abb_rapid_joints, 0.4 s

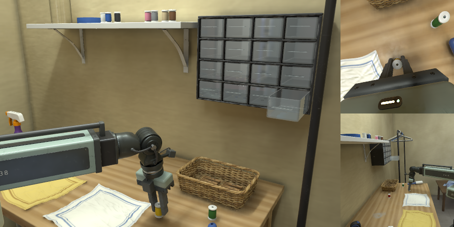R joints 76 26 6 -80 -32, 213 -568 795, 14 -15 -98, -70 -71 1, 27. Torso joints 546. Camera -641 -434 1363, 94 -19 -27, -20 -98 0
MoveAbsJ [76.5,26.1,5.8,-80.0,-32.4], vmax, fine, tool0;
g_MoveTo 26.8;
Set_torso [546.0];

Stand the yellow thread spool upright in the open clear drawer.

g_MoveTo 20.8;
Set_torso [566.1];
